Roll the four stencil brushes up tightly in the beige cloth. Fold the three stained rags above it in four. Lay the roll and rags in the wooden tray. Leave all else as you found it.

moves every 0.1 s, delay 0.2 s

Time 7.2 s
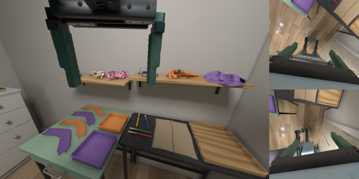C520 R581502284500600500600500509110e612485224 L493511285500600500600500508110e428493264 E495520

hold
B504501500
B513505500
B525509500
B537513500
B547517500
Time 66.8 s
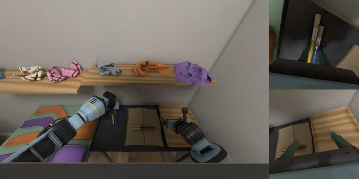C542 R559635327500571571600500499110e599623228 L459669356500600500598500519032e421599290 E500542

L500500500500500500497
hold
L500500500500500500497
hold
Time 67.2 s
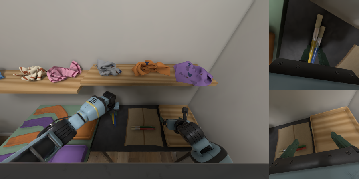C542 R559635327500571571600500499110e599623228 L459669356500600500598500519027e421599290 E500542

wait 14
L501496498500501500500
L502492496500502500500e493497500
L504488494500503500500
L506486493500503500500
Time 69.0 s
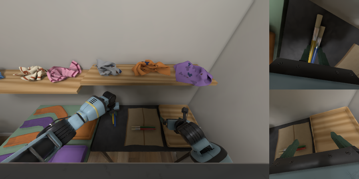C542 R559635327500571571600500499110e599623228 L459667355500600500598500518027e419598290 E500542

L508488492500505500500
L510490491500508500500
L513493491500512500500
L514496491500515500500
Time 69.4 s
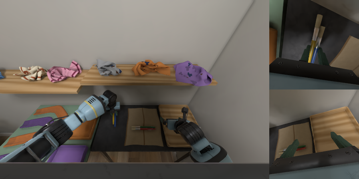C542 R559635327500571571600500499110e599623228 L462662352500600500599500511027e417598289 E500542

L516497491499517500500
L516498491499517500500
L516499491500516500500
L516499491500516500500
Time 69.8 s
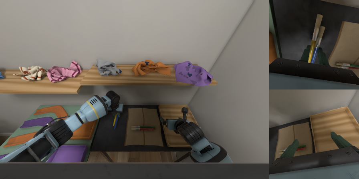C542 R559635327501571571600500499110e599623228 L468660348500600500599500488027e417598289 E500542

L517499491500517500500
L517499491500517500500
L516499490499516500500
L516498491499516500500
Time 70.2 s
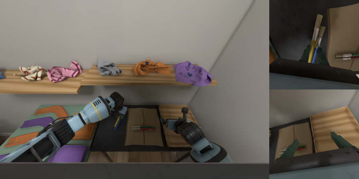C542 R559635327501571571600500499110e599623228 L475660344500600500593500464027e419598290 E500542

L516499491500516500500
L517499491500516500500
L516499491500516500500
L516498491500516500500e505496504
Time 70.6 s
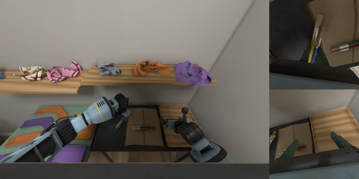C542 R559635327501571571600500499110e599623228 L483659339500600500580500440027e423598290 E500542

L516499491500516500500
L517499491500517500500
L517499491499517500500
L517499491499516500500
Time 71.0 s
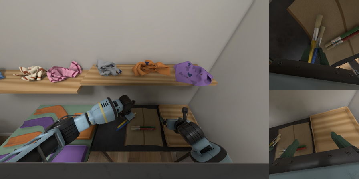C542 R559635327501571571600500499110e599623228 L489659336500600500565500424027e425597292 E500542

L518499491500516500500
L519499491500516500500
L522500492500515499500
L523500492500515500500
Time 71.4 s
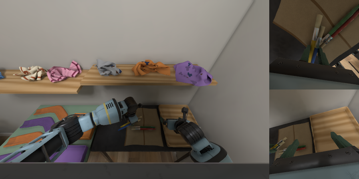C542 R559635327501571571600500499110e599623228 L497658331500600500544500410027e429597293 E500542

L525500492500515500500
L526500493500515500500
L525501493500515500500
L523502493500514500500
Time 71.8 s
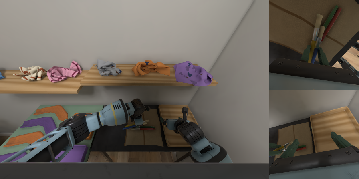C542 R559635327501571571600500499110e599623228 L507658328500600500522500402027e437596294 E500542

L519504494500512500500
L515506495500509500500
L510506497500505500500
L504505499
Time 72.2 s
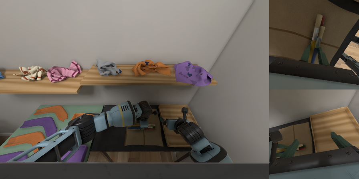C542 R559635327501571571600500499110e599623228 L517660325500600500502500400027e445595294 E500542

hold
L500501500
hold
hold
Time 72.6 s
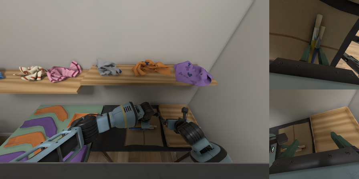C542 R559635327500571571600500499110e599623228 L519662324500600500499500400027e448596293 E500542

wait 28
L500501500
L500503500
L500505500
L500505501
L500504501
L500503500
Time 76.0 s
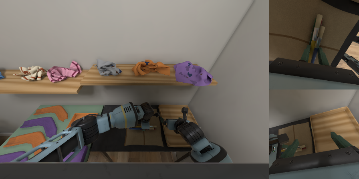C542 R559635327500571571600500499110e599623228 L519663324500600500499500400027e449596293 E500542

L500504500
L500504501
hold
hold
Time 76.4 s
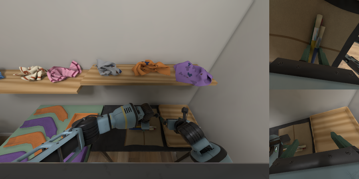C542 R559635327500571571600500499110e599623228 L519665325500600500499500400027e449597292 E500542

hold
hold
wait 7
L500501500500500500522
L501502500
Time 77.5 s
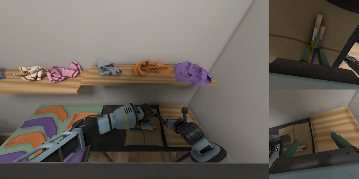C542 R559635327500571571600500499110e599623228 L519665325500600500499500400027e449597292 E500542

L501503500
L501503500
L500504499
L500505500
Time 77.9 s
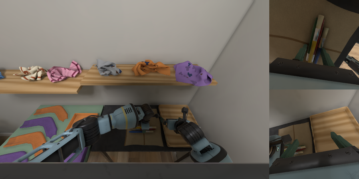C542 R559635327500571571600500499110e599623228 L519666325500600500499500400049e450597292 E500542

L500504500
hold
hold
hold
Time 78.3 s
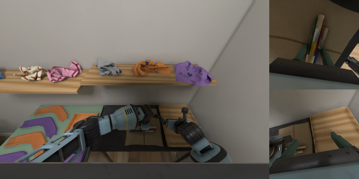C542 R559635327500571571600500499110e599623228 L519668325500600500499500400049e450597291 E500542

hold
R499501499499498498460 L500497500
R499502497497496496460 L500493500
R499503495496494495460 L500488500
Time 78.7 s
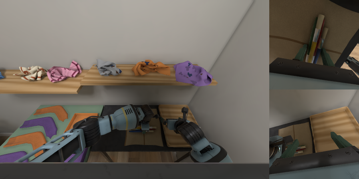C542 R559635327500571571600500499109e599623228 L519667325500600500499500400049e450597291 E500542

R498505494495492493460 L500485500
R497505494495491492460 L500484500
R498505494495492493500 L500485500
R499504494495493494500 L500488500
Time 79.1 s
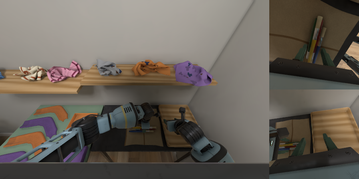C542 R558636325500575566599491510052e601621230 L519662325500600500499500400049e449596293 E500542

R499503496496495496500 L500491500
R499501498
hold
R500500500500500499500
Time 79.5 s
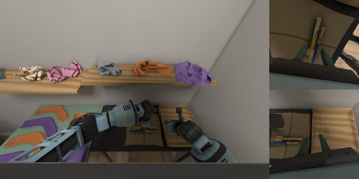C542 R557638323500579562597485519034e604620233 L519657325500600500499500400049e448595294 E500542

hold
R500500500500500500500
L500500500500500499497
R498502498498497499500 L498499498
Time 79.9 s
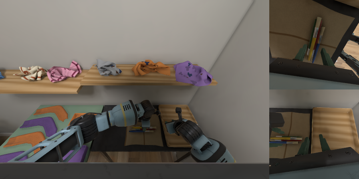C542 R557638323501579562597484520034e604620233 L519657325500600500499500400049e448595294 E500542

R496504496497494497500 L495499496
R495506494495491496500 L493500494499500501497
R493507492493489495500 L491500493
R492508492492488494500 L490499492500500500497
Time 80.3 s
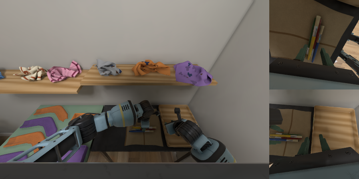C542 R556639322499581559595482526034e604619233 L517657323501600500499500400043e446595294 E500542

R493508492492487493500 L490499492
R493508491492487493500 L489500492500500500497
R493508491492487494500 L490500492
R493508491492487494500 L490499492500500500497
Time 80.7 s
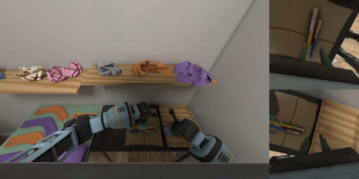C542 R553643318497587549586477546034e606618238 L513656320500600500499500400037e441597293 E500542

R493508491492488494500 L490499492
R493508491492488494500 L490499492
R493508491492487494500 L490500492
R493508491491487494500 L491500492
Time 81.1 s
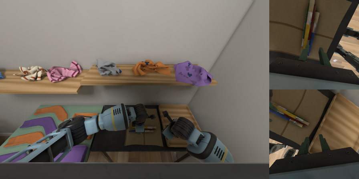C542 R549647314498593536571476566034e606616244 L508656316500600500499500400034e434598292 E500542

R492507492492487494500 L491500492
R492507493493487496500 L493501493
R492508493493486497500 L494502493
R492508494494485498500 L496503493
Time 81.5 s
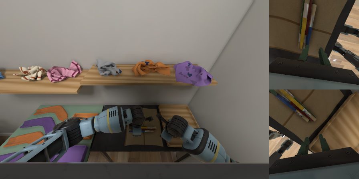C542 R547650310500597526557479580034e605616248 L505656313500600500499500400034e430599291 E500542

R492507494494485499500 L497503492
R492507494494486499500 L496503492
R492508494494486498500 L496503492
R492508494493485498500 L496504493
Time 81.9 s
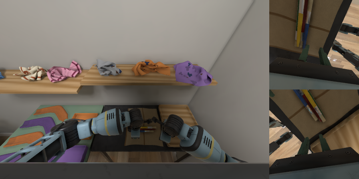C542 R543653308498599516537486592034e604615252 L503657310500600500499500400034e428600290 E500542

R492507494493485498500 L496504493
R492508494494485498500 L497504493
R493509495495486499500 L497504493
R495512496496490499500 L497507495
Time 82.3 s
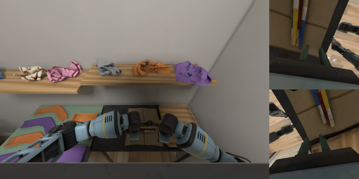C542 R540656305499600506515494599034e602614256 L501659307500600500499500400034e426601288 E500542

R496514497497494499500 L498510496
R498513499 L499510498
R500510500500499500500 L499508500
R500506499 L500504500
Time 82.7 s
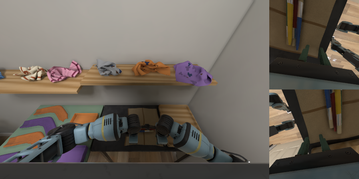C542 R537662303500600500501500600034e600615258 L500663305500600500499500400034e424603287 E500542

hold
hold
hold
R500502501 L500502500
R500504501 L500505501
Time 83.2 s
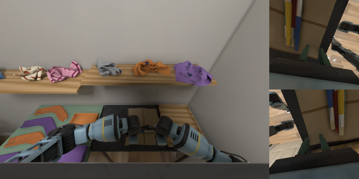C542 R537664303500600500501500600034e600615257 L500664305500600500499500400034e424604286 E500542

R500506502 L500507501
R500507502 L500508501
R500506502 L500507501
R500505501 L500505501
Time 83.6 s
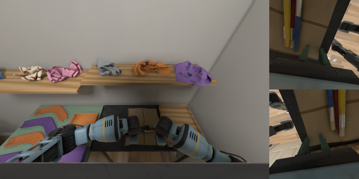C542 R537666304500600500501500600034e600615257 L500666305500600500499500400034e425604286 E500542

hold
R500501500
hold
hold
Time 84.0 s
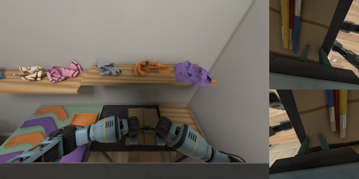C542 R537668304500600500501500600034e599615257 L500668305500600500499500400034e425605285 E500542

L499501500
R500501500 L499502500
R500503500 L500503500
R500503500
R500503500 L500502500
R500503500 L500503500
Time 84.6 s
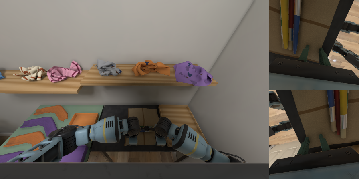C542 R537668304500600500501500600034e599615257 L500669305500600500499500400034e425605285 E500542

R500503500 L500504500
hold
L500503500
hold
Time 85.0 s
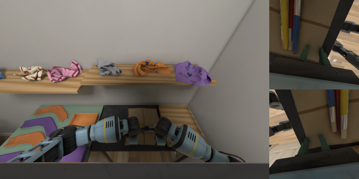C542 R537669305500600500501500600034e599615257 L500669306500600500499500400034e425605286 E500542

hold
R500503500500500500500
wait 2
R500502500500500500497 L500502500500500500497
R500502500500500500508
R500502500500500500497 L500502500500500500497
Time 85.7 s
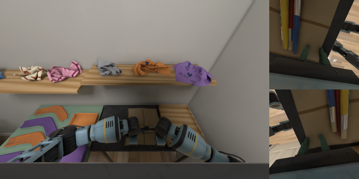C542 R537669305500600500501500600034e599615257 L500669306500600500499500400034e425605285 E500542

hold
L499502500500500500497
R500502500500500500497
L499502500500500500497
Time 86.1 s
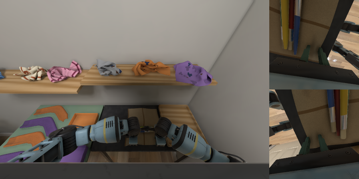C542 R537669304500600500501500600028e599615257 L500669305501600500499500400025e425605285 E500542

R501503500500500500497
L500503500500500501497
R501502500500500500497
L499503500500500500497
